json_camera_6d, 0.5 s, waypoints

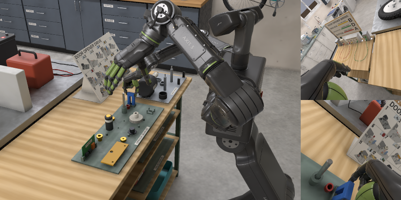R -103 -36 1732, 0 87 50, -92 -20 34, 20, tips 15 22 124, 16 71 125, 7 44 66, -10 40 59, -21 40 53. L -60 -45 923, 1 86 51, 95 -16 25, 96, tips 15 12 123, 21 -106 124, 4 -106 125, -13 -107 122, -28 -104 102. Base. Camera 939, -1 -86 -51
{"right": {"position": [-0.103, -0.036, 1.732], "rotation": [-0.392, 0.462, -0.795, -0.920, -0.196, 0.340], "gripper": 0.020, "thumb": [0.015, 0.022, 0.124], "index": [0.016, 0.071, 0.125], "middle": [0.007, 0.044, 0.066], "ring": [-0.010, 0.040, 0.059], "little": [-0.021, 0.040, 0.053]}, "left": {"position": [-0.060, -0.045, 0.923], "rotation": [-0.299, -0.480, 0.825, 0.954, -0.159, 0.253], "gripper": 0.096, "thumb": [0.015, 0.012, 0.123], "index": [0.021, -0.106, 0.124], "middle": [0.004, -0.106, 0.125], "ring": [-0.013, -0.107, 0.122], "little": [-0.028, -0.104, 0.102]}, "base": [0.000, 0.000, 0.000]}

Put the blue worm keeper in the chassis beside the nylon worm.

{"right": {"position": [-0.090, -0.125, 1.707], "rotation": [-0.392, 0.462, -0.796, -0.920, -0.194, 0.341], "gripper": 0.005, "thumb": [0.018, 0.051, 0.115], "index": [0.019, 0.043, 0.116], "middle": [0.007, 0.045, 0.063], "ring": [-0.011, 0.042, 0.057], "little": [-0.021, 0.041, 0.052]}, "left": {"position": [-0.060, -0.044, 0.923], "rotation": [-0.299, -0.480, 0.825, 0.954, -0.159, 0.253], "gripper": 0.096, "thumb": [0.015, 0.012, 0.123], "index": [0.021, -0.106, 0.124], "middle": [0.004, -0.106, 0.125], "ring": [-0.013, -0.107, 0.122], "little": [-0.028, -0.104, 0.102]}, "base": [0.000, 0.000, 0.000]}
